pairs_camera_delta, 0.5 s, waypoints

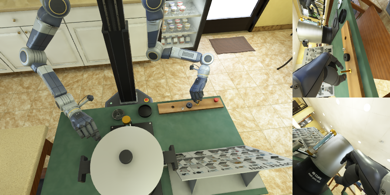R -208 173 647, 48 87 11, 52 -18 -84, 27, tips 15 18 124, 15 76 125, 6 43 74, -10 40 66, -22 39 60. L 314 16 913, 35 85 39, 81 -49 34, 7, tips 15 -31 124, 16 -63 125, 6 -44 75, -10 -40 66, -22 -39 60. Base. Camera 807, -2 -59 -81

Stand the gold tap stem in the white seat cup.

R: position x=+0 y=+0 z=+0 grip=-1 thumb thumb_x=+0 thumb_y=+0 thumb_z=+0 index index_x=+0 index_y=+0 index_z=+0 middle middle_x=+0 middle_y=+0 middle_z=-1 ring ring_x=+0 ring_y=+0 ring_z=+0 little little_x=+0 little_y=+1 little_z=-1 | L: position x=+0 y=+0 z=+0 grip=-7 thumb thumb_x=+0 thumb_y=-8 thumb_z=+0 index index_x=+0 index_y=+5 index_z=+0 middle middle_x=+0 middle_y=+0 middle_z=+0 ring ring_x=+0 ring_y=+0 ring_z=+1 little little_x=+0 little_y=+0 little_z=+0 | base forward=+0 left=+0 turn_left=+0.0
